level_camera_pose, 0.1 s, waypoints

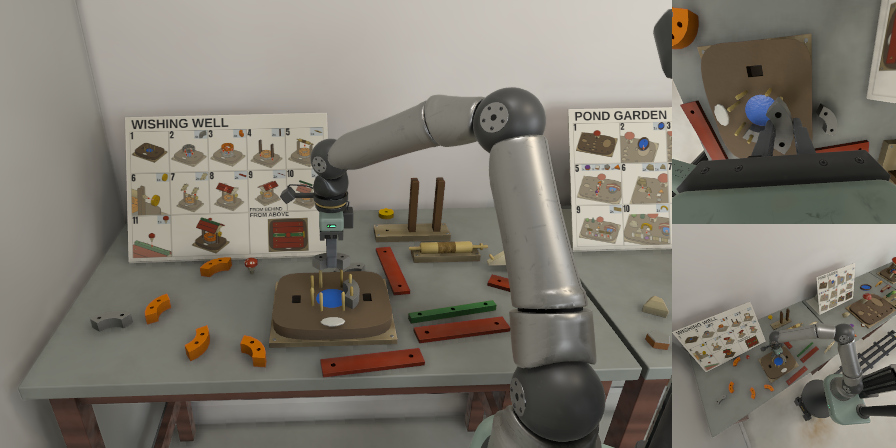R -14 601 947, 0 100 -1, -2 1 100, 25. Camera 1611, 0 48 88, 100 1 0
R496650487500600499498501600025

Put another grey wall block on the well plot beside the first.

R496651487500600499498501600013
